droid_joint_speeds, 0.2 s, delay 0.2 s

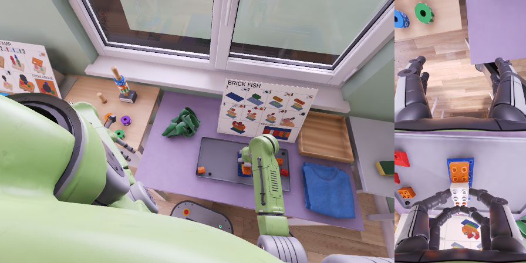R joints -17 -28 49 71 27 -98 -57, 433 -101 88, 18 1 -98, -25 97 -4, 25, tips 18 -21 146, 18 20 146, -18 4 141, -18 -6 142. L joints 58 -48 76 76 48 -131 80, 232 445 197, 0 0 -100, 0 -100 0, 126, tips 18 74 147, 18 -74 147, -18 -74 147, -18 74 147. Torso joints 827. Base. Camera 88 23 895, 44 16 -88, 35 -94 0

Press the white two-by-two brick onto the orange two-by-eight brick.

[0.03, -0.02, 0.04, 0.02, 0.07, -0.05, -0.01, 0.92, 0.000, 0.000, 0.000, 0.000, 0.000, 0.000, 0.000, 0.000, 0.000, 0.000, 0.000, 0.000, 0.01, 0.00, 0.00, 0.00, 0.00, 0.00, -0.01, 0.00, 0.000, 0.000, 0.000, 0.000, 0.000, 0.000, 0.000, 0.000, 0.000, 0.000, 0.000, 0.000, 0.001, 0.000, 0.000, 0.00]
